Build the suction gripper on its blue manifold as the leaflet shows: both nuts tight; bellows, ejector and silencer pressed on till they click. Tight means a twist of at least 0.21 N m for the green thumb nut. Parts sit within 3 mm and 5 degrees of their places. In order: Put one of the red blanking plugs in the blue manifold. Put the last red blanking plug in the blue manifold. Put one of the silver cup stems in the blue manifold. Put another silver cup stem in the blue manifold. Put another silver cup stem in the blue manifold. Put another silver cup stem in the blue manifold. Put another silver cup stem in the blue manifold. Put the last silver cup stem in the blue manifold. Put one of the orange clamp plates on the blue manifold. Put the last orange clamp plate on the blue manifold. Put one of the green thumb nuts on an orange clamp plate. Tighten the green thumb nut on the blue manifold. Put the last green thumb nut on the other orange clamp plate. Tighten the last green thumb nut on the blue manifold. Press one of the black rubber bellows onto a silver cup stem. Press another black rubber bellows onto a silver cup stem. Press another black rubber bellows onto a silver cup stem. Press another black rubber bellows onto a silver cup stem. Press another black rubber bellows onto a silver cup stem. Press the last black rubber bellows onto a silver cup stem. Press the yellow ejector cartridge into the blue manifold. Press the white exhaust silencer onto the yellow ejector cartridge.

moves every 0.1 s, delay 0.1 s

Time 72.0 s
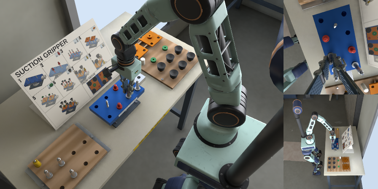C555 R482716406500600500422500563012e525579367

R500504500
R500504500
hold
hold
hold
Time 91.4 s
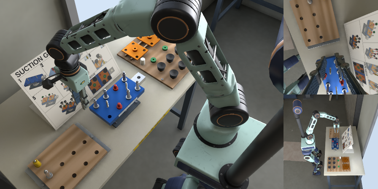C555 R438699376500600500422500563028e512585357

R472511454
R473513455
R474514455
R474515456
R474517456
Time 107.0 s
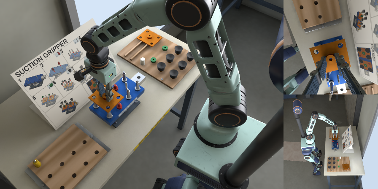C555 R461706395500600500422500563027e521580364

R500505500
R500505501
R500504500
R500504500
R500505500e496502498
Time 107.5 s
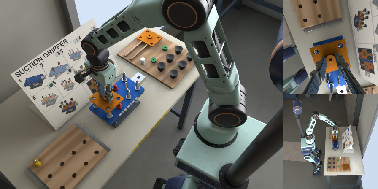C555 R460709395500600500422500562027e520581364

R500505500e495502498
R500505500500499500500
R500505500
R500504500
R500504500
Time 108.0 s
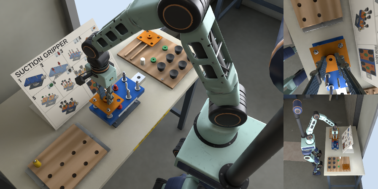C555 R460712395500600500421500562027e518582364

R500504500
R500505500
R500505500
R500505500
R500504500
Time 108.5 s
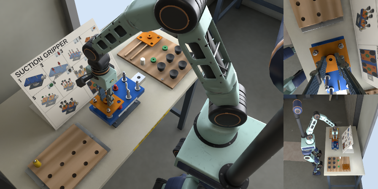C555 R460715395500600500422500562027e516583364

R500504500
R500505500
R500505500
R500505500
R500504500
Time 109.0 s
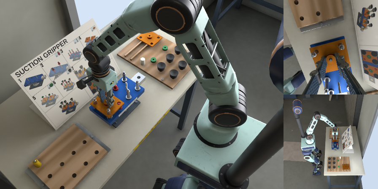C555 R460718395500600500422500562027e514584365

R500504500
R500505500
R501505500
R501504500
hold
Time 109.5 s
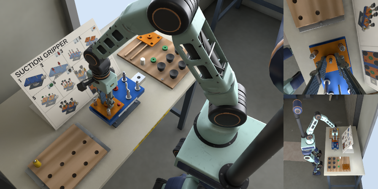C555 R460720395500600500421500562027e513585366

hold
R500500500500500500515
hold
hold
hold
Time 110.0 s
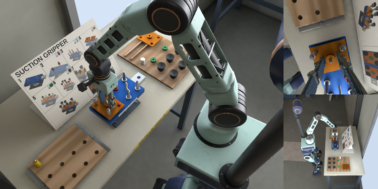C555 R461721395500600500421500562041e513585366

hold
R500491500
R500480500
R500465501
R501455502
